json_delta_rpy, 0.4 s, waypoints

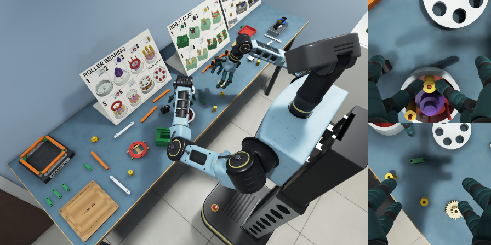R 460 -220 129, 25 32 -91, 80 -61 0, 84, tips 19 -50 131, 19 50 131, -19 49 131, -19 -49 131. L 537 -28 50, 20 -17 -97, -65 -76 0, 112, tips 19 66 131, 19 -66 131, -19 -15 130, -19 15 130. Base. Camera 40 538 1030, 35 -41 -84, -76 -65 0

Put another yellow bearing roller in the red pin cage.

{"right": {"position": {"x": 0.0, "y": 0.1, "z": 0.1}, "rotation": {"roll": -0.1, "pitch": 0.0, "yaw": 0.0}, "thumb": {"thumb_x": 0.0, "thumb_y": 0.2, "thumb_z": -0.5}, "index": {"index_x": 0.0, "index_y": 0.3, "index_z": 0.0}, "middle": {"middle_x": 0.0, "middle_y": 0.8, "middle_z": -0.4}, "ring": {"ring_x": 0.0, "ring_y": 0.0, "ring_z": 0.1}}, "left": {"position": {"x": -0.4, "y": -0.7, "z": -6.1}, "index": {"index_x": 0.0, "index_y": 0.4, "index_z": 0.4}, "middle": {"middle_x": 0.0, "middle_y": 13.2, "middle_z": -5.4}, "ring": {"ring_x": 0.0, "ring_y": -13.3, "ring_z": -5.4}}, "base": {"forward": 0.0, "left": -0.2, "turn_left": 0.0}}
